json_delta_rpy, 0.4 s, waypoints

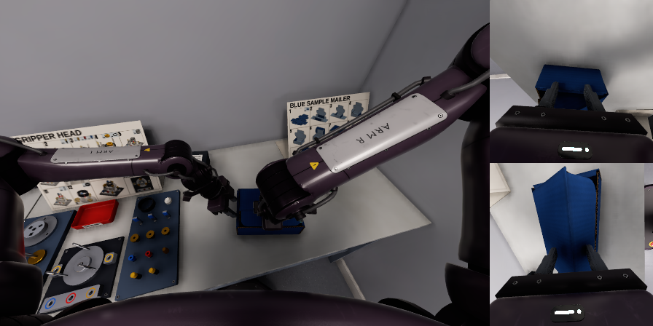R 363 -67 134, 37 0 -93, -93 -2 -37, 57. L 396 41 83, 1 -43 -90, 100 2 0, 50. Base. Head 0 49. Camera 131 1 625, 66 0 -75, 0 -100 0

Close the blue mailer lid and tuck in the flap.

{"right": {"position": {"x": 5.1, "y": 0.7, "z": -4.5}, "rotation": {"roll": 0.0, "pitch": -0.1, "yaw": 0.0}, "grip": 0.51}, "left": {"position": {"x": -1.0, "y": 0.8, "z": -6.4}, "rotation": {"roll": 0.8, "pitch": 0.1, "yaw": -0.1}}, "base": {"forward": 0.1, "left": 0.0, "turn_left": 0.0}, "head": {"pan": -0.1, "tilt": -0.1}}
